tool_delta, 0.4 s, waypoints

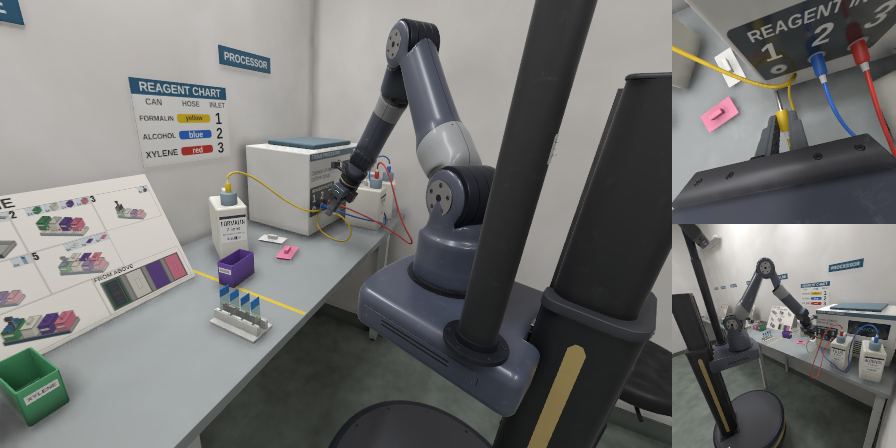R -1 331 1002, -42 87 24, 49 -1 87, 15. Base. Camera 447, 2 35 94, 100 -5 0

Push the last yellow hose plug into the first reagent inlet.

R518509499501500499485 B500500500
